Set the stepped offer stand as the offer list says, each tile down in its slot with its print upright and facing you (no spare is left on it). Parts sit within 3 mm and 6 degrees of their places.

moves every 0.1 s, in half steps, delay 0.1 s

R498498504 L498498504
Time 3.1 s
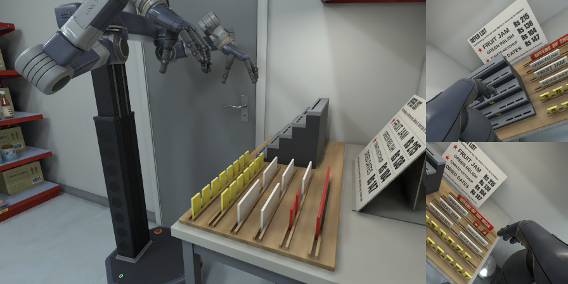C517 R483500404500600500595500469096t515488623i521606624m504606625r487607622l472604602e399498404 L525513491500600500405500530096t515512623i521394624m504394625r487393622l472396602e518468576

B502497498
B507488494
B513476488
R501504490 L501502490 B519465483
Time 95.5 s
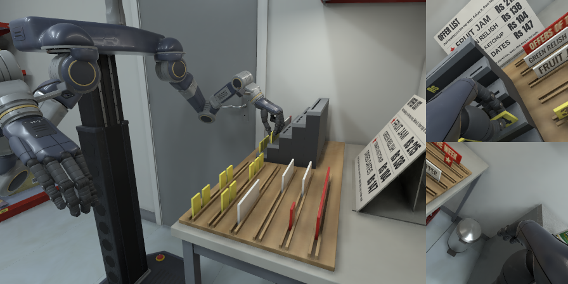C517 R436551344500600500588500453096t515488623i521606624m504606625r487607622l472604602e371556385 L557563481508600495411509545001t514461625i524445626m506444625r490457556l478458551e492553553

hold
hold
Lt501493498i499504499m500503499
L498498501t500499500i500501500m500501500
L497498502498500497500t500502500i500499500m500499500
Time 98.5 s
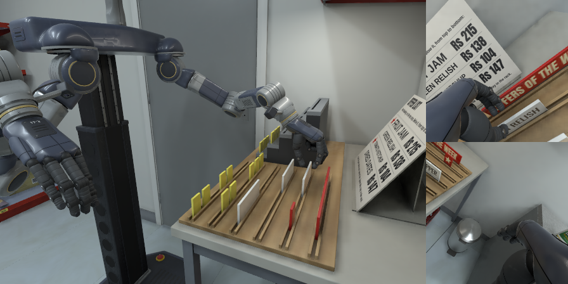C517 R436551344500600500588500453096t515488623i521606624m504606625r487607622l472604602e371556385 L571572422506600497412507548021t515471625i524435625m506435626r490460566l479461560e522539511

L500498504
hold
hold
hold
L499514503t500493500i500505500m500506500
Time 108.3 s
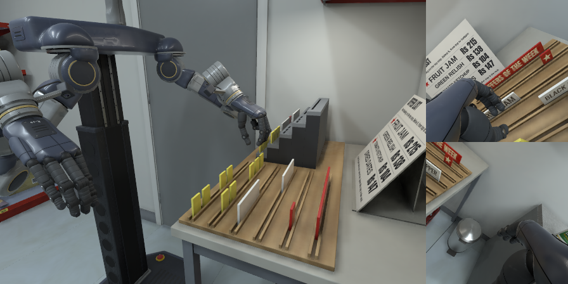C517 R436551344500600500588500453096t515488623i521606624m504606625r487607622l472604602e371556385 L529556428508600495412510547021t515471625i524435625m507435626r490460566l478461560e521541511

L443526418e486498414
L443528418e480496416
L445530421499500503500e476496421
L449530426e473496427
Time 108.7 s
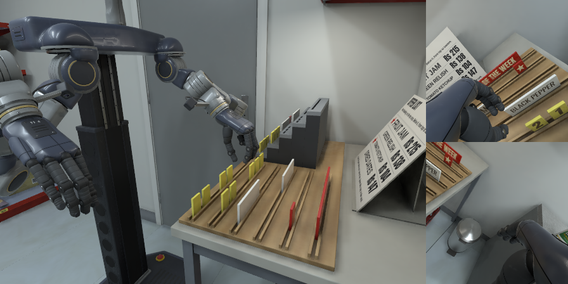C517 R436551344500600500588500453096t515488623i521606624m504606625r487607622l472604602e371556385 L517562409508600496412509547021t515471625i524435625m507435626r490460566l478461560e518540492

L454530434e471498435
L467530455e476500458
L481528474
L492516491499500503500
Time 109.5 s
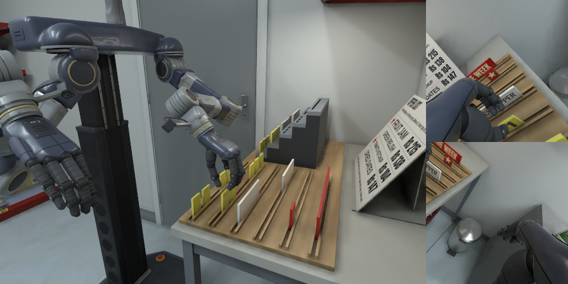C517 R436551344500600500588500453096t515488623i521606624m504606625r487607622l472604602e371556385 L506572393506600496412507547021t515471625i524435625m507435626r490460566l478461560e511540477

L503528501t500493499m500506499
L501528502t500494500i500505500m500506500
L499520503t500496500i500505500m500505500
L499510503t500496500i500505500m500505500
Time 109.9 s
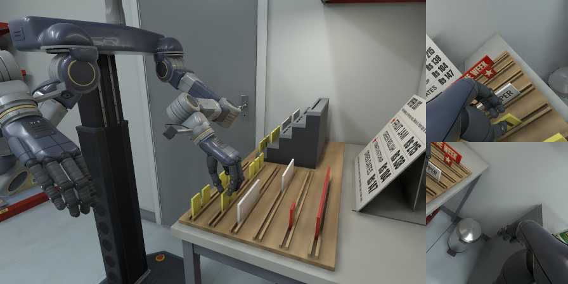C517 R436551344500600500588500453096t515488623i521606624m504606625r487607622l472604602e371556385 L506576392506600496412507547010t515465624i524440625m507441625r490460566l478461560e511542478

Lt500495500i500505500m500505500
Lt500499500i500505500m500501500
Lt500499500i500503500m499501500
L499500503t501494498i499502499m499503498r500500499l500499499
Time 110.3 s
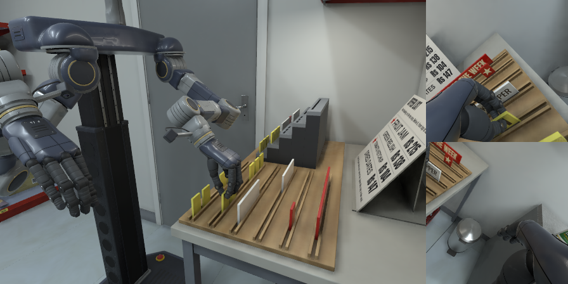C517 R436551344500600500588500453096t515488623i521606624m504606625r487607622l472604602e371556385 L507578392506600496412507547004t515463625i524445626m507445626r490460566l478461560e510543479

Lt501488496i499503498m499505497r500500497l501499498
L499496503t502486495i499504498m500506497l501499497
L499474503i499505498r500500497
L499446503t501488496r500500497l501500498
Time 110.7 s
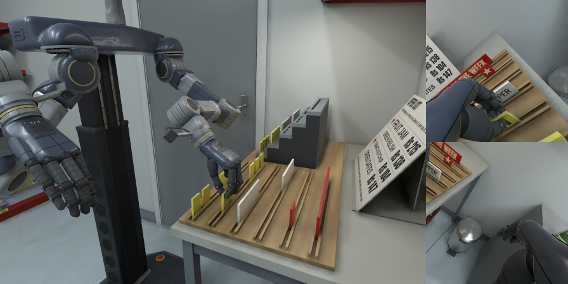C517 R436551344500600500588500453096t515488623i521606624m504606625r487607622l472604602e371556385 L507578392506600496412507547002t515462624i524445625m506445625r490460564l479460558e510543479

L500422504t501489496r500500497l500500498e514464481
L501408509r500500497l500500498e519456481
L512414526e522466498
L524432546r500499497l500499498e524480520
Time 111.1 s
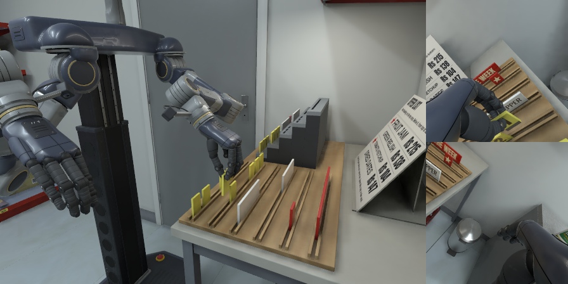C517 R436551344500600500588500453096t515488623i521606624m504606625r487607622l472604602e371556385 L507562393506600496412507547002t515462624i524445625m507445625r490460560l479460555e513536476

L540452567e530492547
L551468581e531504568
L555480591r500499498l500499498e528512582
L556486592e521514586
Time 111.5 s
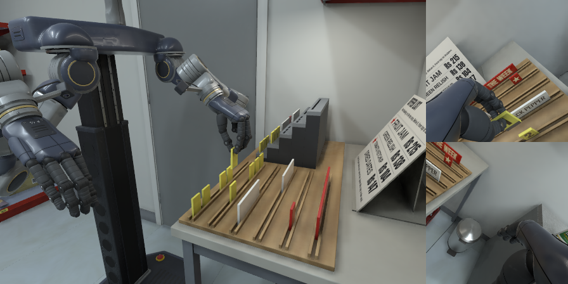C517 R436551344500600500588500453096t515488623i521606624m504606625r487607622l472604602e371556385 L515551406506600496412507547002t515462624i524445625m507445625r490459558l478459553e519534486

L556488592502498499500e516512589
L557486590r500498499e509512589
L555486591e502512589
L556486592500500500500e495514593
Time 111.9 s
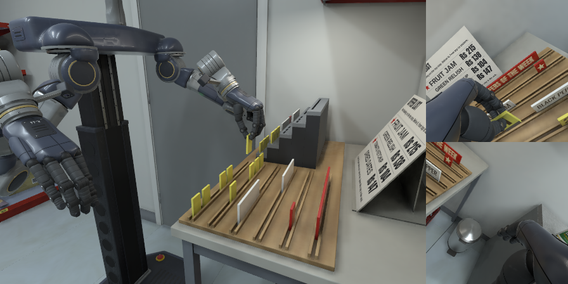C517 R436551344500600500588500453096t515488623i521606624m504606625r487607622l472604602e371556385 L528548426506600496412508546002t515462624i524445625m507445625r490458556l478458551e523537505

L556486592e488510590
L558486591e482510584
L558488591e477510580
L557490590e473508576
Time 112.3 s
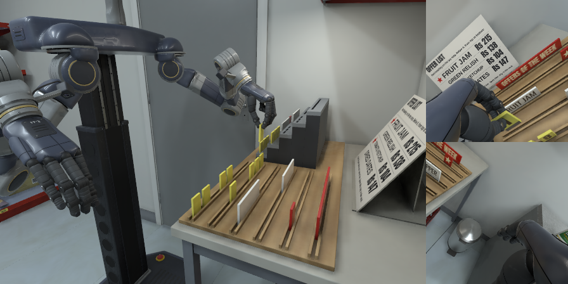C517 R436551344500600500588500453096t515488623i521606624m504606625r487607622l472604602e371556385 L540545446506600496412508547002t515462624i524445625m507445625r490457556l478458551e520540525

L558490589501498497500e470506569
L561490589e468506562
L561492589e469506555
L562494586e471504547
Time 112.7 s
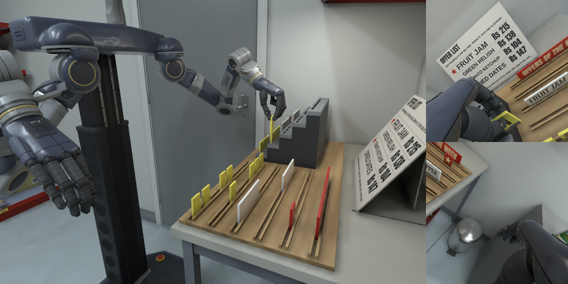C517 R436551344500600500588500453096t515488623i521606624m504606625r487607622l472604602e371556385 L554543465507600496412508546002t515462624i524445625m507445625r490457556l478458551e514542541

L563498585e473500540
L565500584500498500500e477498535
L562502579e482498528
L555506572e485498521
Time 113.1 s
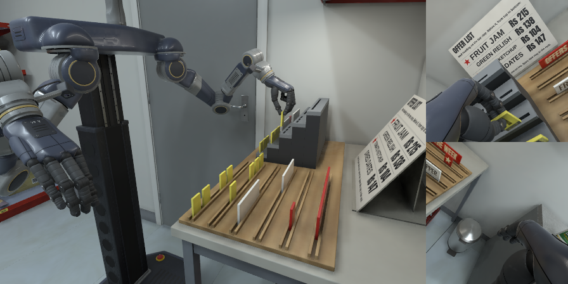C517 R436551344500600500588500453096t515488623i521606624m504606625r487607622l472604602e371556385 L568543484507600496411508546002t515462624i524445625m507445625r490457556l478458551e508542550

L540514553e485504514
L522520531e486508509
L509514514
hold
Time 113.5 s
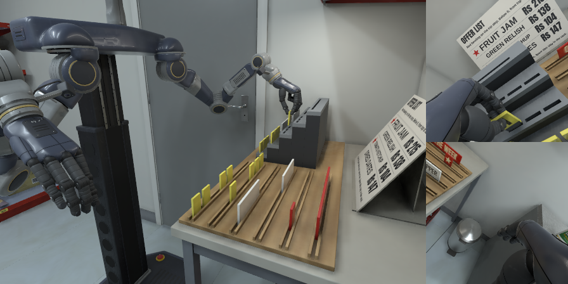C517 R436551344500600500588500453096t515488623i521606624m504606625r487607622l472604602e371556385 L577546495507600496411508546002t515462624i524445625m507445625r490457556l478458551e505542553

L498498501
L498498501499500498500t500489497i498506498r499500500
hold
hold
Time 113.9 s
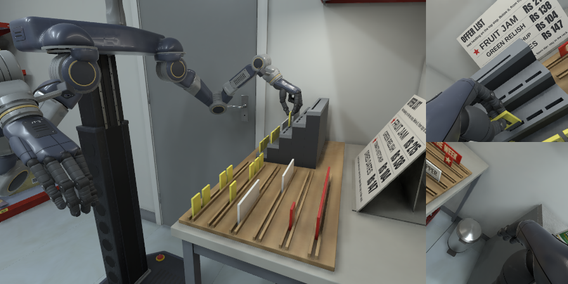C517 R436551344500600500588500453096t515488623i521606624m504606625r487607622l472604602e371556385 L578546496507600496411509545002t515462624i524445625m507445625r490457556l478458551e504543553

hold
hold
L497498499
hold
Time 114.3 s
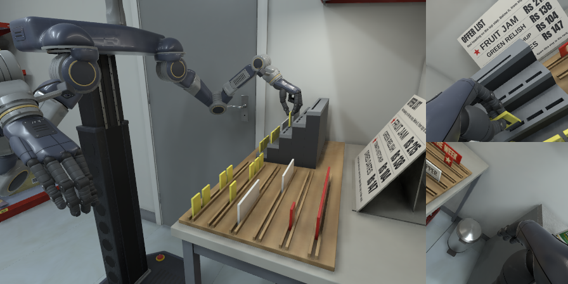C517 R436551344500600500588500453096t515488623i521606624m504606625r487607622l472604602e371556385 L578546496508600495411509545002t515462625i523445625m507445625r490457556l478458551e504543553

L497498499
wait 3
L497500502
L496502500499504503500
L497504499500504504500
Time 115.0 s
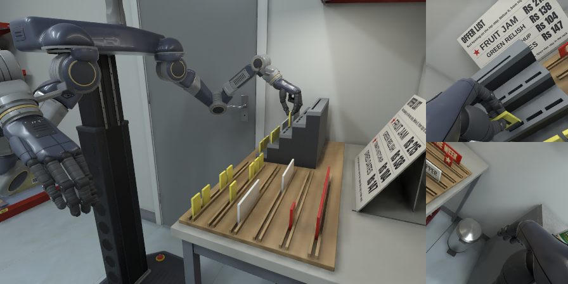C517 R436551344500600500588500453096t515488623i521606624m504606625r487607622l472604602e371556385 L577546496508600495411509545002t515462625i523445625m507445625r490457556l478458551e504543553

L498504501
L497504499
L497504499
L498506501
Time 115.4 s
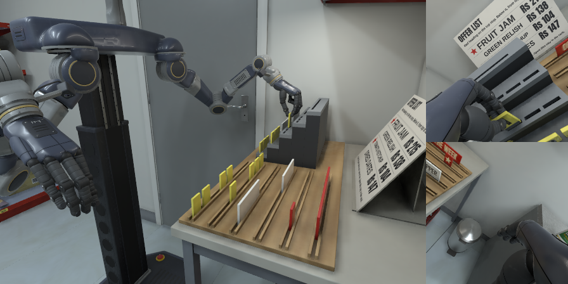C517 R436551344500600500588500453096t515488623i521606624m504606625r487607622l472604602e371556385 L577548495506600496412507547002t515462625i523445625m507445625r490457556l478458551e505543553

L497508502
L498510501
L498510501
L498510501
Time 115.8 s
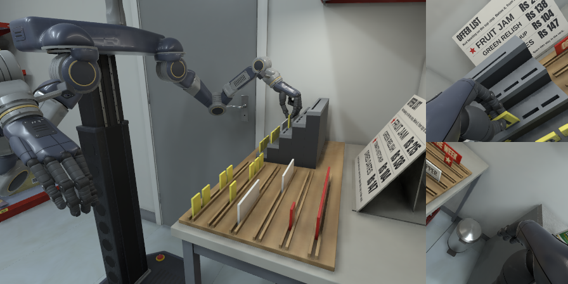C517 R436551344500600500588500453096t515488623i521606624m504606625r487607622l472604602e371556385 L577550495506600495412507547002t515462625i523445625m507445625r490457556l478458551e504544553

L498508501
L498506501
hold
hold
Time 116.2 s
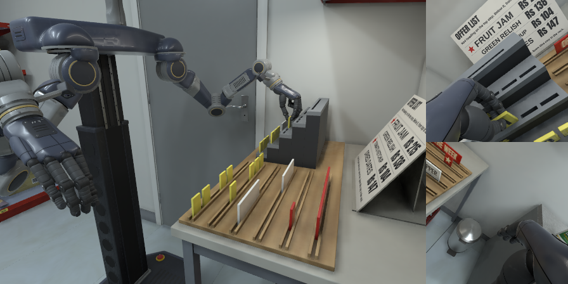C517 R436551344500600500588500453096t515488623i521606624m504606625r487607622l472604602e371556385 L577551495506600495412507547002t515462625i523445625m507445625r490457556l478458551e503545553

Lt500491497i500504499m499504499
L498500501t500497499i500501499m500501499
L497498502499502498500t500501500i500499500m500499500
L497498502497502495500t500502500i499498500m500498500
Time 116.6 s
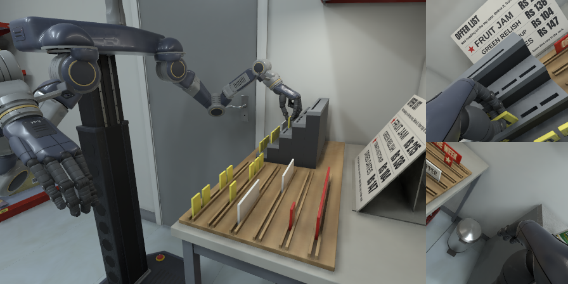C517 R436551344500600500588500453096t515488623i521606624m504606625r487607622l472604602e371556385 L577551495506600495412507547003t514463625i524445625m507445625r490457556l478458551e503545553

L497496502496500493500t500503500i500497500m500497500
L497492502496500493500t500504500i500496500m500496500
L494476499t500507500i500492500m500492500r500502504l501502502
L487466491i500494500r500501504l501503503
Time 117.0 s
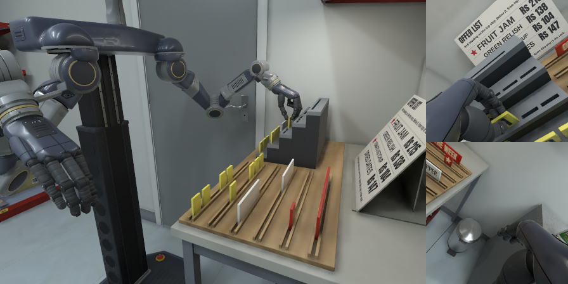C517 R436551344500600500588500453096t515488623i521606624m504606625r487607622l472604602e371556385 L577550496510599493413512547011t514467625i523441625m507441625r490457556l478458551e501547553

L470474471m500496500r500502507l500501504
L453490452501500502500t501501500l500500504
L437508438r500500504e505508485
L429522429501500502500r500500502e500516481
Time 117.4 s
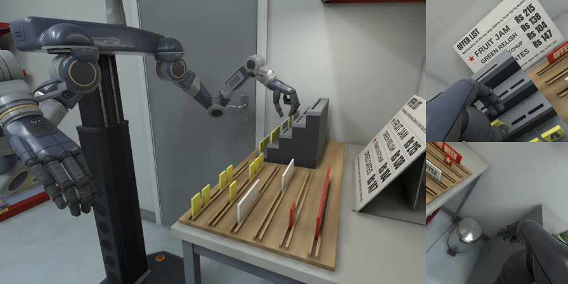C517 R436551344500600500588500453096t515488623i521606624m504606625r487607622l472604602e371556385 L569546488510599493413512547021t515471625i523436625m506435625r490460563l478460556e503546551

L425530427502500503500r500500502l501500502
L426532428
L429540429501500502500
L434548433501500502500l500500501e490528466
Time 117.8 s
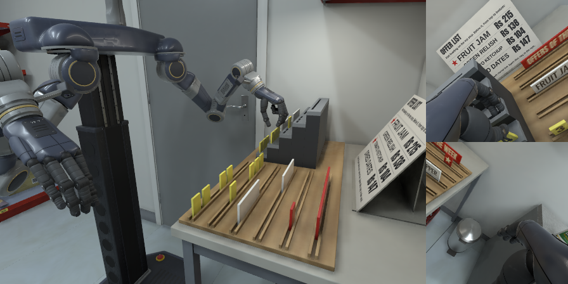C517 R436551344500600500588500453096t515488623i521606624m504606625r487607622l472604602e371556385 L554553472508599494412510547021t515471625i523436625m506435625r490460566l479461558e503551546

L445562447e477530474
L460570463501500502500
L477562482501500502500
L492548495501500502500
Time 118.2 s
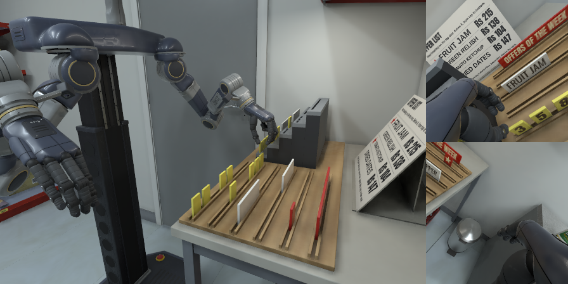C517 R436551344500600500588500453096t515488623i521606624m504606625r487607622l472604602e371556385 L543567461507600495412508547021t515471625i523436625m506435625r490460566l478461559e497558540

L498526501
hold
hold
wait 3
L499500503
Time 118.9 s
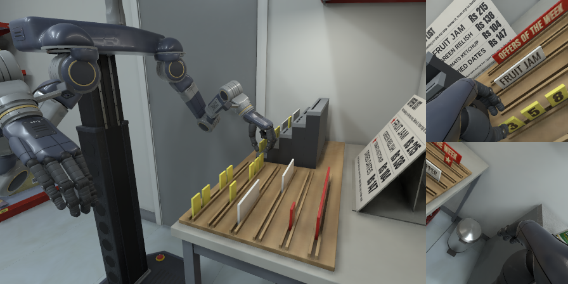C517 R436551344500600500588500453096t515488623i521606624m504606625r487607622l472604602e371556385 L543572461507600496412508547021t515471625i523436625m506435625r490460566l478461559e493561539

hold
L499500503
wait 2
L498514501t500495500i500504500m500505500
L500528500501500502500t500494500i500505500
L500528500t500494500i500505500m500506500
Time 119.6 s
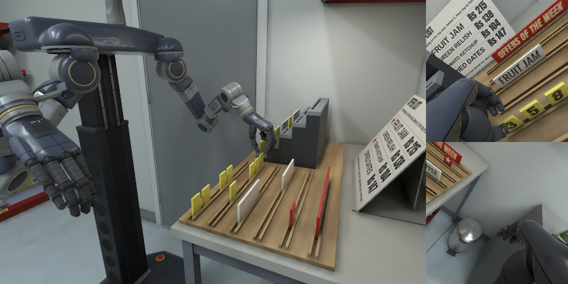C517 R436551344500600500588500453096t515488623i521606624m504606625r487607622l472604602e371556385 L543574461506600496412507547016t515469625i523438626m507438626r490460566l478461559e492562540

L498520501t500494500i500506500m500506500
L498510501t500494500i500505500m500506500
L499504503t500494500i500506500m500506500
Lt500499499m500501499
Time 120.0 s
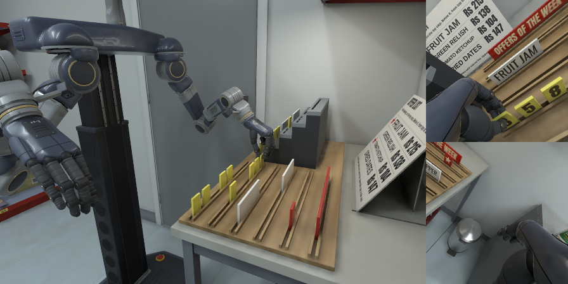C517 R436551344500600500588500453096t515488623i521606624m504606625r487607622l472604602e371556385 L543578460506600496412507547004t515463625i523444626m507444626r490460566l478461559e489564539

Lt500493498i500503499m499503498
L499500503t501488496i499504498m499505498r500500498l501500498
Lt501485495i499505497m499506497r500500497
L499496503l501500497
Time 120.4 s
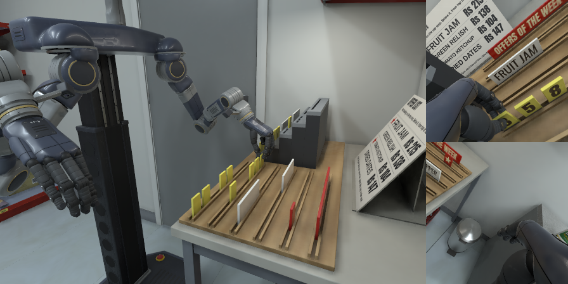C517 R436551344500600500588500453096t515488623i521606624m504606625r487607622l472604602e371556385 L543578461506600496412507547002t515462625i524445626m506445626r490460565l479461558e489564539

L498476501i499506498r500500497e521488503
L499450503499500498500t501488496m500507497r500500497l501500498e539478502
L503424505l500500498e554468499
L507408512i498507497r500500497l500500498e567456498
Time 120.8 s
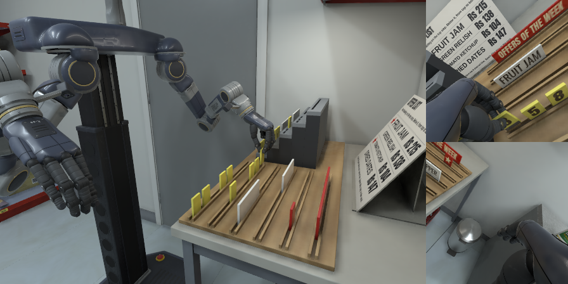C517 R436551344500600500588500453096t515488623i521606624m504606625r487607622l472604602e371556385 L543571461506600496412507547001t515461625i524445626m506445626r490460561l479460555e493561540

L518404522e568448502
L532410532r500499497l500499498e556446507
L548422543500498500500e541452517
L559438553e526458522
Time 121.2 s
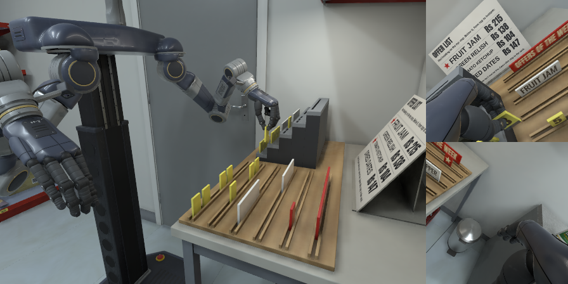C517 R436551344500600500588500453096t515488623i521606624m504606625r487607622l472604602e371556385 L549551466506600496412508547001t515461625i524445625m506445626r490459558l478460553e506551540

L566458560i499506498r500499499l500499499e510472527
L571476564499498498500e498482527
L568494563e492492524
L561504556r500499499e489496521
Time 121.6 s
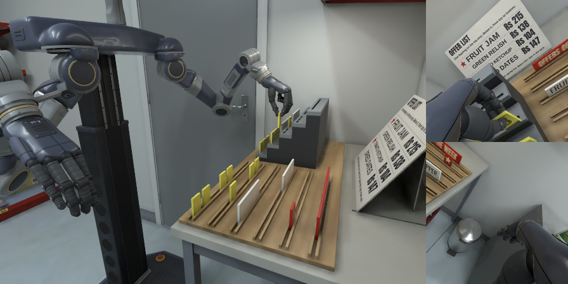C517 R436551344500600500588500453096t515488623i521606624m504606625r487607622l472604602e371556385 L564543479507600496411508546001t515461625i524445625m506445626r490458557l478459551e509544546

L543514539
L524520523499498498500
L506516510
L499504503
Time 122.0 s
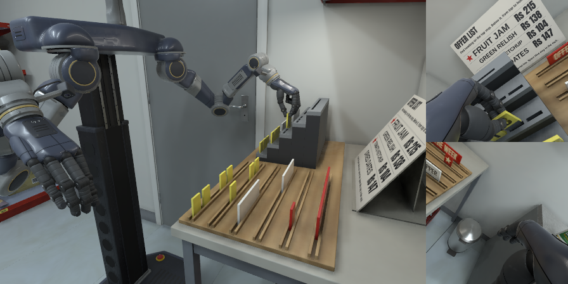C517 R436551344500600500588500453096t515488623i521606624m504606625r487607622l472604602e371556385 L572546486507600495411508545001t515461625i524445625m506445626r490458556l478459551e507544548

hold
hold
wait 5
L496500500502502499500
L494502499503506498500
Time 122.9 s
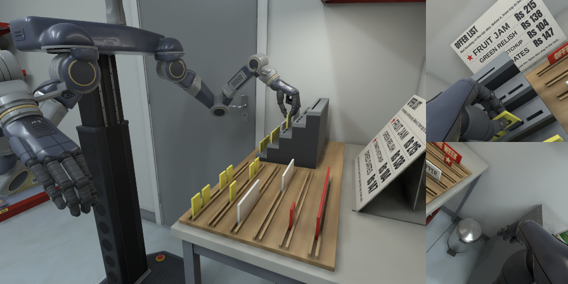C517 R436551344500600500588500453096t515488623i521606624m504606625r487607622l472604602e371556385 L572546486507600495411509545001t515461625i524445625m506445626r490458556l478459551e506545548

L494504499504506500500
hold
L497504499
L498506501
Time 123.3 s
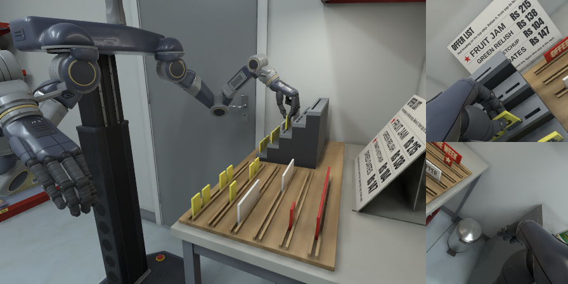C517 R436551344500600500588500453096t515488623i521606624m504606625r487607622l472604602e371556385 L572547486508600498413508548001t515461625i524445625m506445626r490458556l478459551e506545549

L498508501
L498508501
L498508501
L498510501
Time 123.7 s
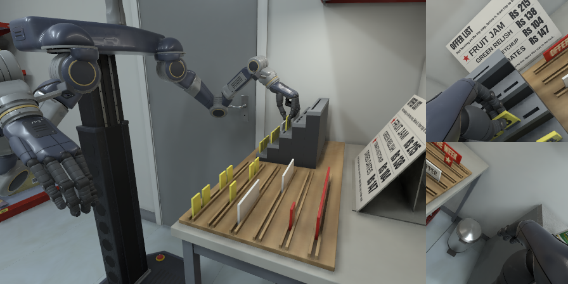C517 R436551344500600500588500453096t515488623i521606624m504606625r487607622l472604602e371556385 L572549486508600498413508548001t515461625i524445626m506445626r490458556l478459551e506546548

L498510501
L497510502
L497508502
L498502501
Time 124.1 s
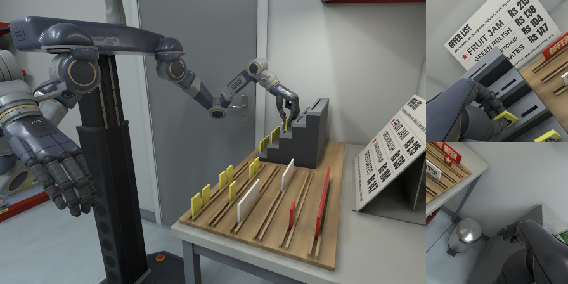C517 R436551344500600500588500453096t515488623i521606624m504606625r487607622l472604602e371556385 L572551486508600498413508548001t515461625i524445625m506445626r490458556l478459551e504547548

hold
hold
Lt501494498i499504499m500503499
L498498501499500498500t500499500i500500501m500501500
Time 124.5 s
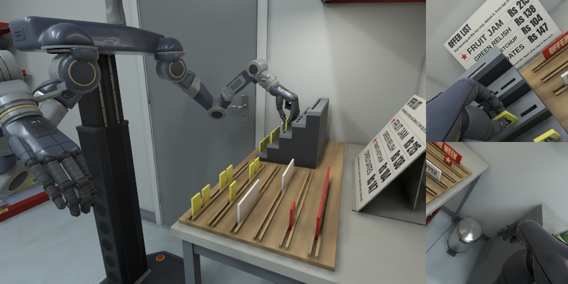C517 R436551344500600500588500453096t515488623i521606624m504606625r487607622l472604602e371556385 L572552486508600498413508548001t515461625i524445625m506445626r490458556l478459551e504548548

L498498501498500497500t500501500i500498500m500498500
L497498502498500497500t500502500i500497500m500497500
L497496502497500495500t500503499i500496499m500496499
L497492502496500493500t500508500i500493500m500493500r500501502l500501501
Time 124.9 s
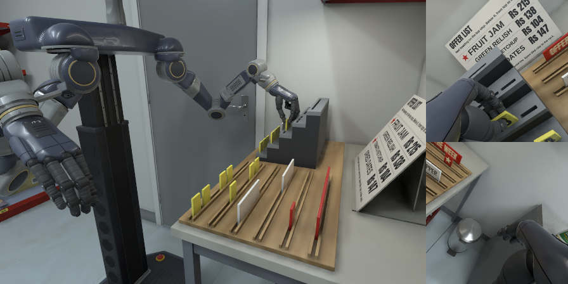C517 R436551344500600500588500453096t515488623i521606624m504606625r487607622l472604602e371556385 L572551486509600497413510548006t515463625i524443626m506443626r490458556l478459551e503548548

L494478499t500508500m500493500r500503503l500501504
L489466493t500505500i500496500r500501506l500501503
L474474474r500501504l501501505
L460492455501500502500r500500503l501501504e516494488
